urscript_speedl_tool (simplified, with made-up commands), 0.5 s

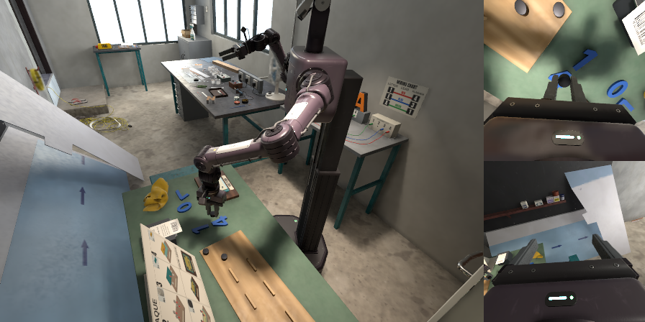R -96 290 1404, -93 30 -21, -22 2 98, 110. L -108 773 733, 1 100 0, -94 1 34, 24. Base. Camera 878, 1 57 82, 100 -2 0

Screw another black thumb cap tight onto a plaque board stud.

right: speedl(in_tool([0.000, 0.001, 0.000, 0.00, 0.00, 0.00]), a=5)
right: rq_move(0)
left: speedl(in_tool([-0.147, 0.093, -0.001, 0.00, 0.00, -0.69]), a=5)
left: rq_move(221)
set_base([0.000, 0.000, 0.000])
